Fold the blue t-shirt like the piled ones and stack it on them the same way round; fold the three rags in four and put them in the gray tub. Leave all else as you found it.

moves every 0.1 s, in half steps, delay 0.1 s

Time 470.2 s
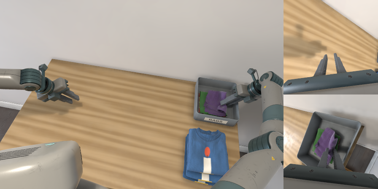C554 R614731403462591517592538508020e607661313 L426717397535590527588458523028e326629350

R502472496497502484500
R506458496495502476500
R510444494493502472500
R512440495493502470503
R506446502501508476500
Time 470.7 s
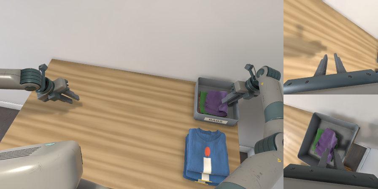C554 R615726403474595515596525506020e610657310 L426717397535590527588458523028e326629350

R497456512509514482500
R487466521515520489500
R476472533516520491500
R468478545516522491500
R458480554516522491500
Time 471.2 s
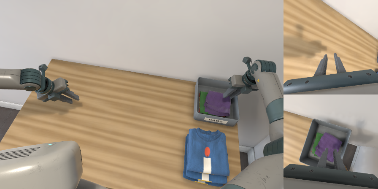C554 R614717406489597522599512498023e614653306 L426717397535590527588458523028e326629350

R447484564516522491500
R445486564516520491500
R458492546512514495500
R477494525
hold
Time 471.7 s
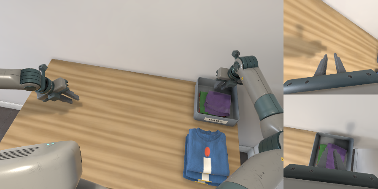C554 R604714418499594533599507484023e611654310 L426717397535590527588458523028e326629350

hold
hold
hold
R509510512502502500495
R519522527504504500490
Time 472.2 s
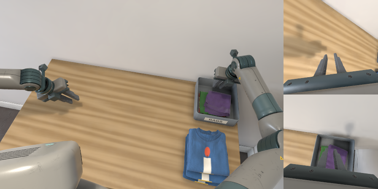C554 R603714419499594535598507483023e611654310 L426717397535590527588458523028e326629350

R524532535504504500500
R524534537504506498497
R523532533504506498500
R519530529504506498500
R517530523506506500500
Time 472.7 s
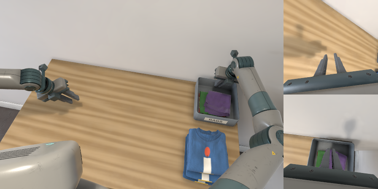C554 R608720426500593537598507480009e606657316 L426717397535590527588458523028e326629350

R513530517506506500497
R512532511
R506532506502502498495
R504530502
R504528502
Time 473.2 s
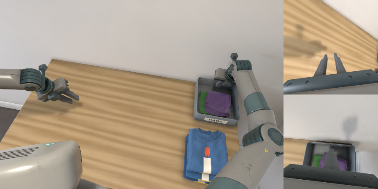C554 R610727430502592539597508477000e603660318 L426717397535590527588458523028e326629350

R504528500
R502530500
R500530498
R500526498
R500518498
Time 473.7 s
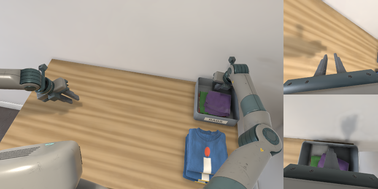C554 R611734431502592539597507477000e601663319 L426717397535590527588458523028e326629350

R500508498
hold
hold
R500496494498500502500
R498496492
R496494490496500502500
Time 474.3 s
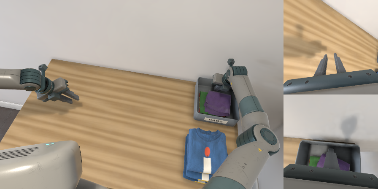C554 R611736431502592539597508477000e600664320 L426717397535590527588458523028e326629350

R497494488494500500500
R497492488494500500500
R495492488492500502500
R495490488492498502500
R495490488492498502500
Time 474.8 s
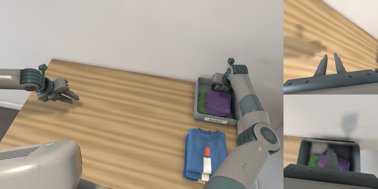C554 R610735429502594535597507477000e600663320 L426717397535590527588458523028e326629350

R495492488492498502500
R495494486492498502500
R495494486492498500500
R495496486494496500500
R495496486494496500500
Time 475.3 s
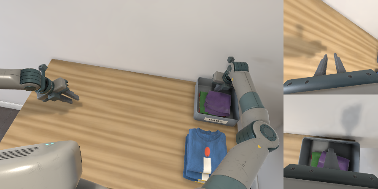C554 R609734426500596529597507478000e599661322 L426717397535590527588458523028e326629350

R497496484494496502500
R497496484494498502500
R495496484494498500500
R495498484494498500500
R495498484494496500500
